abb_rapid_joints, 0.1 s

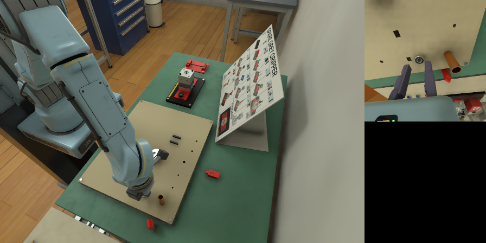R joints 13 36 -8 108 -3 42 53, 526 -156 33, 0 0 -100, 100 0 0, 30. Torso joints 522. Base. Camera 712 -303 602, -26 58 -77, 92 38 -2
MoveAbsJ [12.6,36.2,-8.1,108.1,-2.8,41.9,53.3], vmax, fine, tool0;
g_MoveTo 30.0;
Set_torso [521.8];
Set_base [0.0,0.0,0.0];

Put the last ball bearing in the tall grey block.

MoveAbsJ [12.5,36.6,-8.0,108.2,-2.6,41.4,53.5], vmax, fine, tool0;
Set_base [0.0,-0.2,0.0];
